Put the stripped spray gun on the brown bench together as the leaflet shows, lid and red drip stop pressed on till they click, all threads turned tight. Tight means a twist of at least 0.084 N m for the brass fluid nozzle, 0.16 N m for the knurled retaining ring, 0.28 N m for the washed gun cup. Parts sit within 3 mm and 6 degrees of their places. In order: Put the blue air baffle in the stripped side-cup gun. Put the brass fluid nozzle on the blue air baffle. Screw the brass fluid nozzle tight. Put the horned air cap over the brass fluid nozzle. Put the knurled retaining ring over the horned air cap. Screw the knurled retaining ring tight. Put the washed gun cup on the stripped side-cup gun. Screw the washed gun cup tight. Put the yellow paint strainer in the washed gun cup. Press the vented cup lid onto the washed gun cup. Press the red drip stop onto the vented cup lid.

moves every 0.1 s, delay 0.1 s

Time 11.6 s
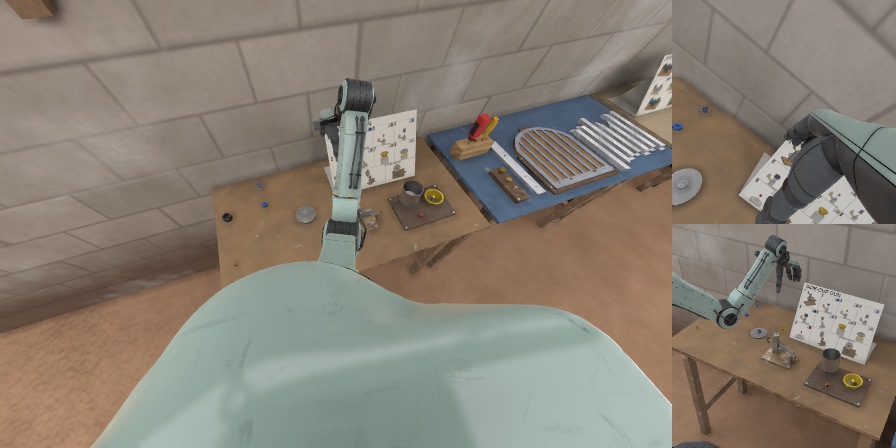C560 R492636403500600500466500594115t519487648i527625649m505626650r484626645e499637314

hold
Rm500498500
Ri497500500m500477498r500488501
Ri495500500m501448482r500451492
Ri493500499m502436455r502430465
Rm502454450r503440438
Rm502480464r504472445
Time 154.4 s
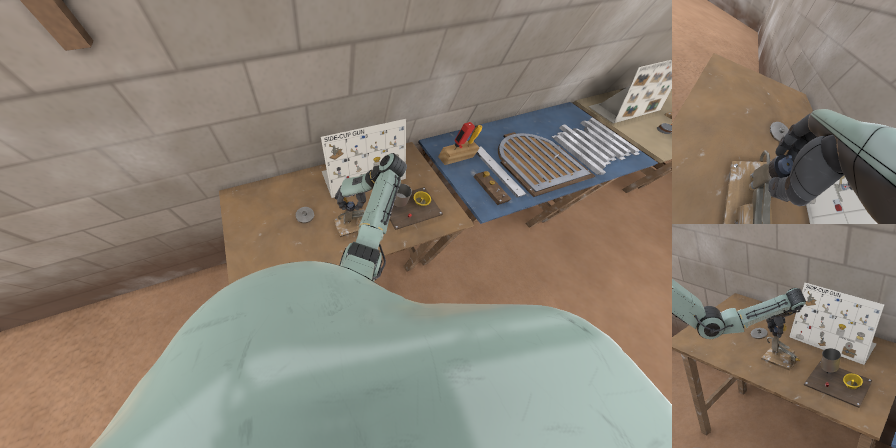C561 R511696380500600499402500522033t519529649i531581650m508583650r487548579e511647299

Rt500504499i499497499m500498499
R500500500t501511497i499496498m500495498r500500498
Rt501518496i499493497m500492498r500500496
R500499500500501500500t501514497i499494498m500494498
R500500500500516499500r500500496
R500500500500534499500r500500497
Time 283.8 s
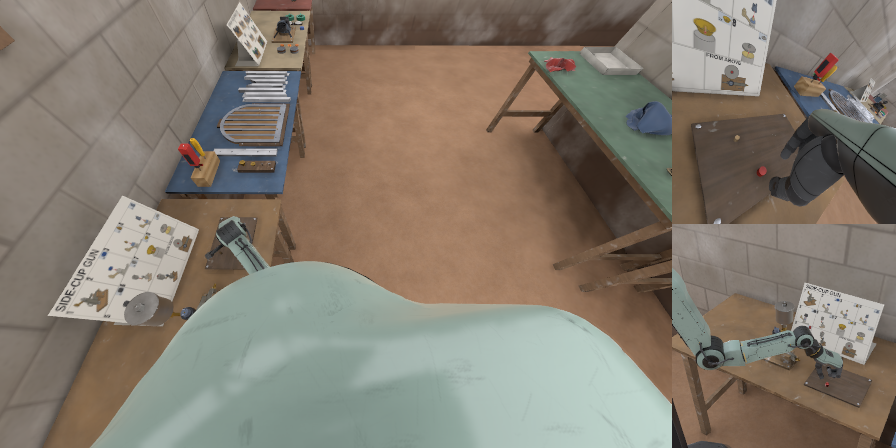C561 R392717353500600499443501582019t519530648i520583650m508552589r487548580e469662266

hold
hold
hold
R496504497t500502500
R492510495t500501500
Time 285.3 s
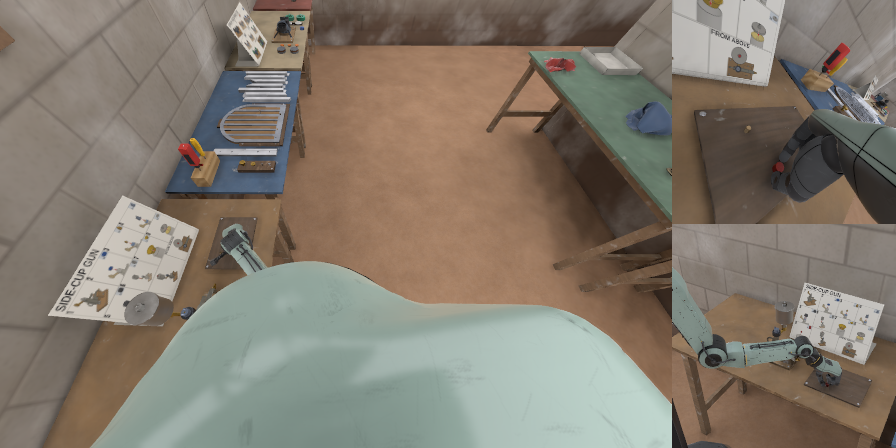C560 R389730351500600500443500582012t520535649i521580650m508552589r487548580e468661266

Rt500501500i500499500
Rt500506500i500495500
hold
Rt500505500i500495500
Rt500505500i501495500
Rt500504500i501495500
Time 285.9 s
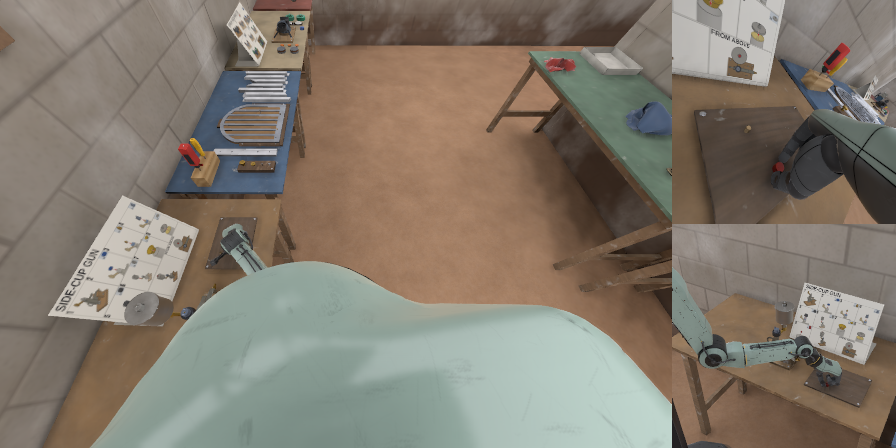C560 R389730351500600500443500582005t520539649i521575650m508552590r487548580e468661266

Rt500505500i501495500
Rt500504499i500496499r500500499
Rt501510496i501490496m500500497r500500497
Rt502516494i503483494m500499496r500500496
Rt502517494i503483494r500500496
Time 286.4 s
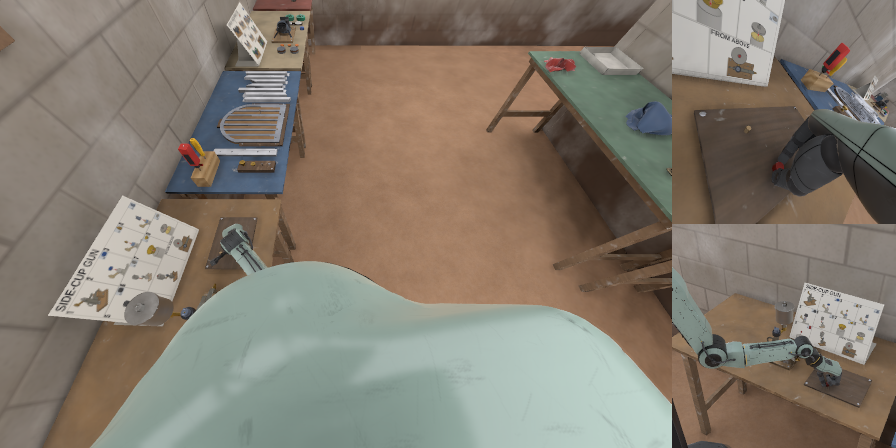C560 R389730351500600500443500582001t520542649i521571650m508552588r487548578e468661266

Rt502517494m500500496r500500496
Rm500500496r500500497
Rm500500496r500500497
Rm500500496r500501497
R500498499
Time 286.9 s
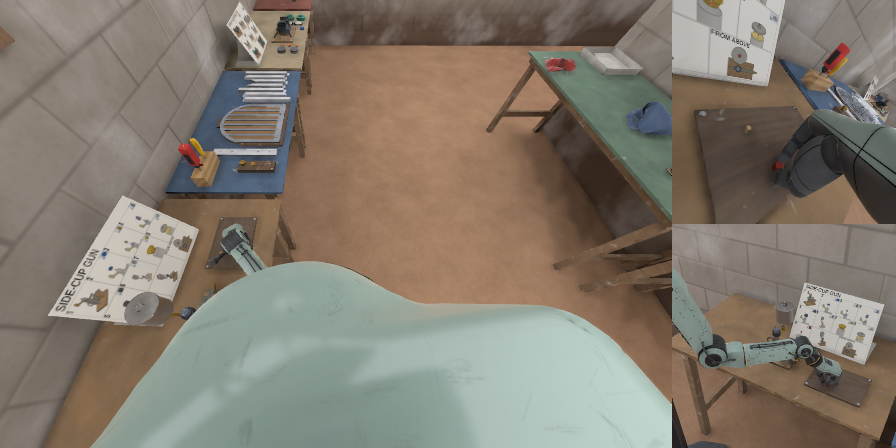C560 R389730351500600500443500582000t520543648i522571650m508552582r487548573e468661266

R499491498m500500496r500501497
R498482495
R494474487m500501497r500501498
R491470478
R488466471500499500500m500502498r500502498
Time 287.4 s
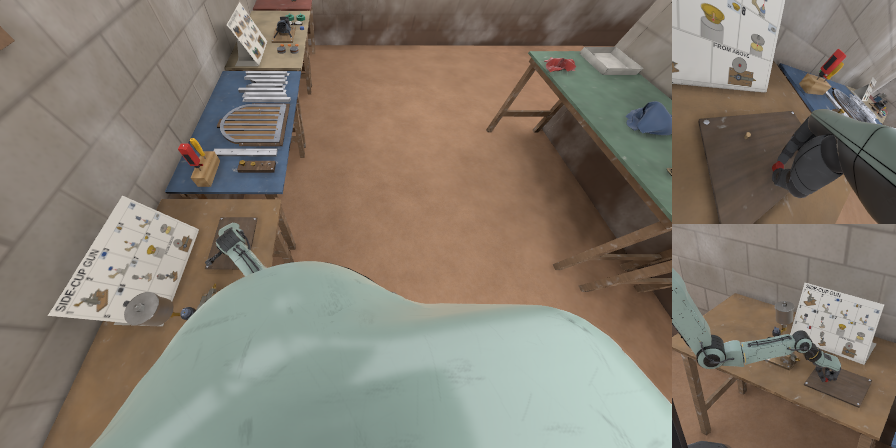C561 R387721347500600500443500582000t520543648i522571650m508553577r487550569e469662263

R486463467
R486462467499498500500
R486463467
R486463467499499499500
R486462466499498499500
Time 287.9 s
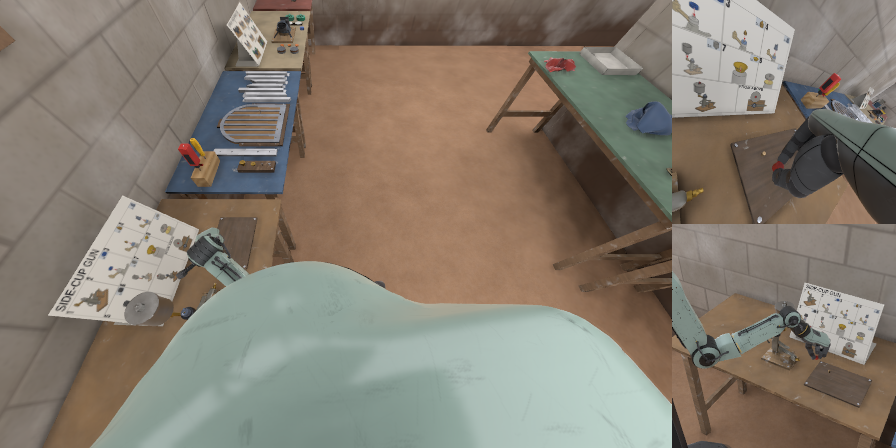C560 R379698328500600501441499581001t520543648i522571650m508554575r487551567e469663258

R485462466
R485462466
R486462466
R486462466
R485463466
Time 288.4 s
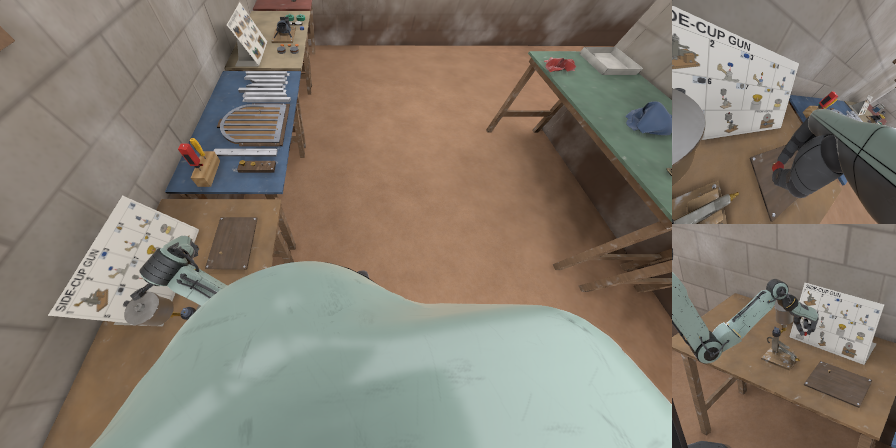C560 R372679311500600501440499580001t520543648i522571650m508554575r487551567e462662256

R484463465
R484465464
R484466464499501499500
R483470464500502499500
R483476466500502500500
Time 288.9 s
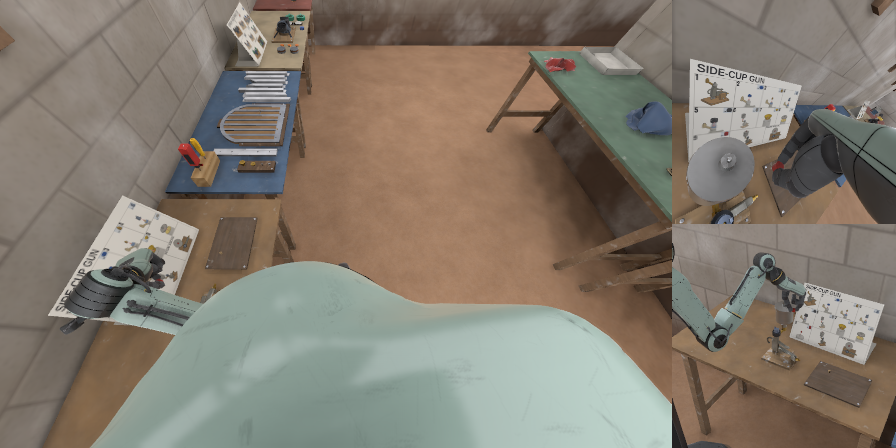C560 R363660291500600501441499581001t520543648i522571650m508554575r487551567e447657253

R486484472499502500500
R489490479
R494495488
hold
R500500500
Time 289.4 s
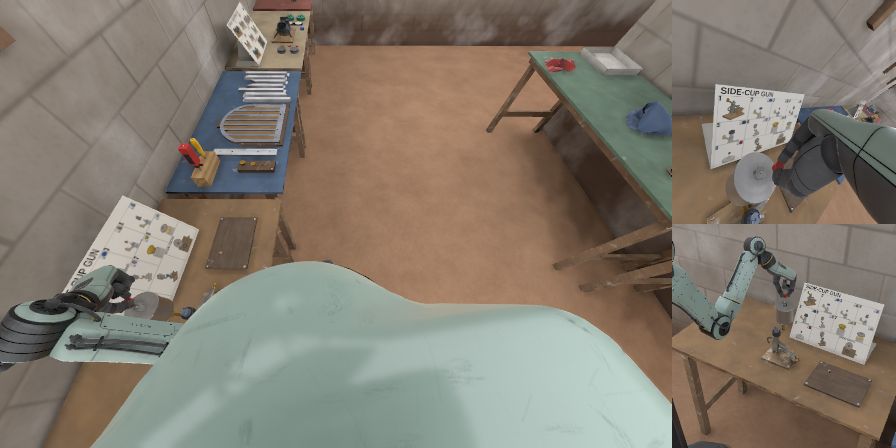C560 R357653280500600500443500582001t520543648i522571650m508554575r487551567e441654249

hold
R499501500
R496504498
R493508496t503516495
R495511496
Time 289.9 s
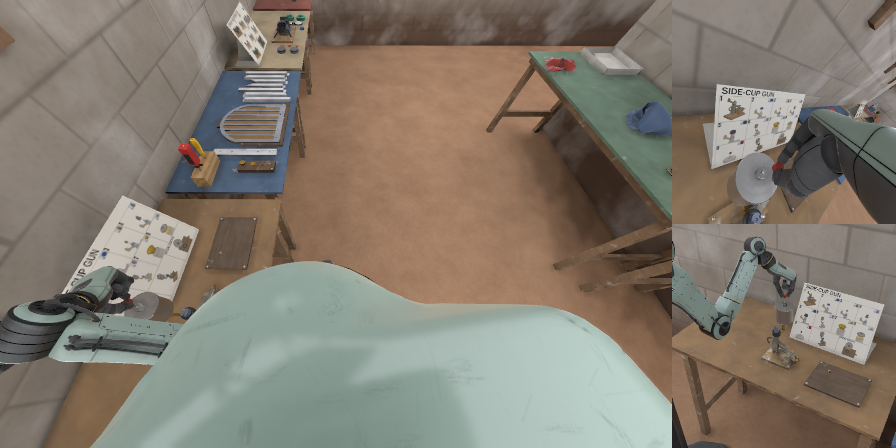C560 R356655279500600500443500582001t520543648i522571650m508554575r487551567e441654249

R498513498
R500511500
R500508500
R500505500
hold
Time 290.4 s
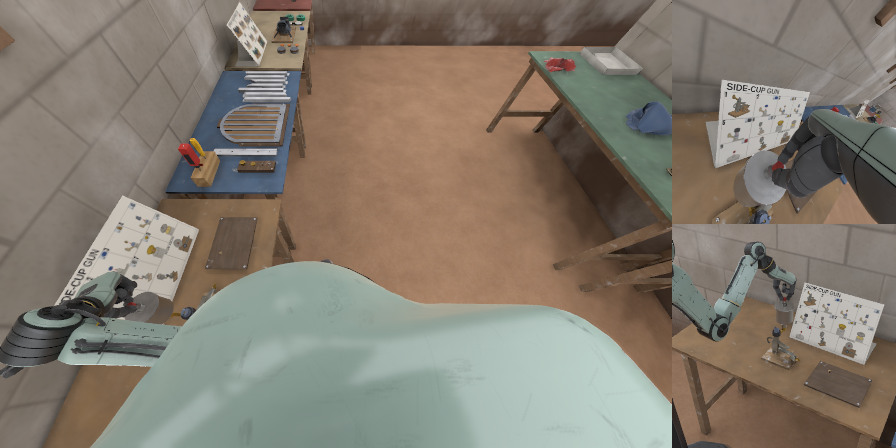C560 R354660278500600500443500582001t520542648i522571650m508554575r487551567e443655248

hold
hold
R501501501
R501503501
R501504500
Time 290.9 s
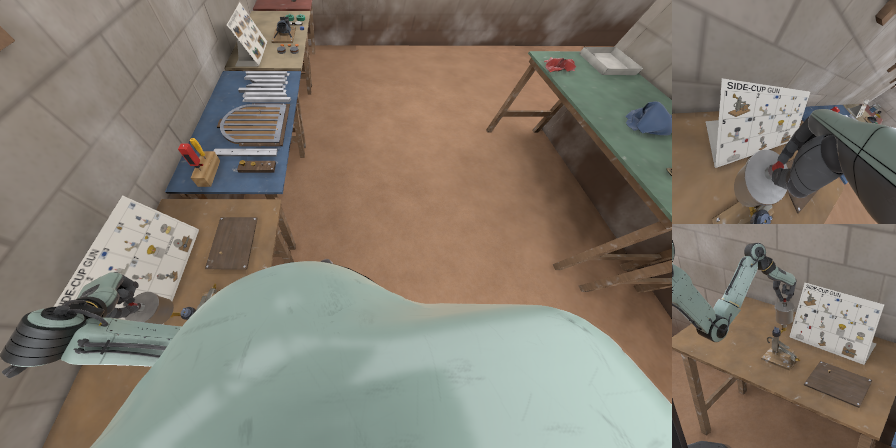C560 R355661279500600500443500582001t520542648i522571650m508554575r487551567e444656248

R500504500
R500504500
R500505500
R500505500
R500505500
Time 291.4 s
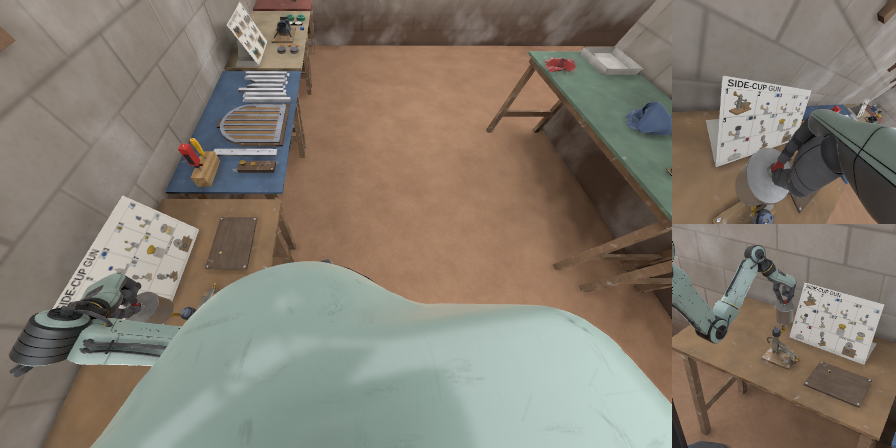C560 R355663279500600500443500582001t520542648i522571650m508554575r487551567e445656248

R500506500
hold
hold
hold
R500503500t502508498i501492498
R500501500t501500500i500499500
